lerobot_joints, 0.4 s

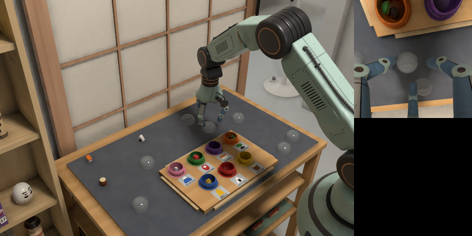R joints 93 43 87 14 51 -63, -54 -573 73, 0 0 -100, 78 -63 0, 60, tips 0 -43 147, 31 18 146, -31 18 146. Torso joints 160. Base. Camera 727 209 861, -51 -63 -58, -78 63 0
{"j1.pos": 92.7, "j2.pos": 43.2, "j3.pos": 86.8, "j4.pos": 14.4, "j5.pos": 51.4, "j6.pos": -63.0, "grip.pos": 42, "thumb_x.pos": 0.0, "thumb_y.pos": -42.6, "thumb_z.pos": 146.6, "index_x.pos": 31.1, "index_y.pos": 17.9, "index_z.pos": 145.9, "middle_x.pos": -31.0, "middle_y.pos": 18.0, "middle_z.pos": 146.1, "t1.pos": 160.2, "forward.pos": 0.0, "left.pos": 0.0, "turn_left.pos": 0.0}

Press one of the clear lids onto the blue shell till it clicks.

{"j1.pos": 93.4, "j2.pos": 44.4, "j3.pos": 86.3, "j4.pos": 14.5, "j5.pos": 50.7, "j6.pos": -63.8, "grip.pos": 45, "thumb_x.pos": 0.0, "thumb_y.pos": -40.0, "thumb_z.pos": 146.5, "index_x.pos": 34.6, "index_y.pos": 19.7, "index_z.pos": 146.6, "middle_x.pos": -34.6, "middle_y.pos": 19.7, "middle_z.pos": 146.9, "t1.pos": 160.2, "forward.pos": 0.0, "left.pos": 0.0, "turn_left.pos": 0.0}
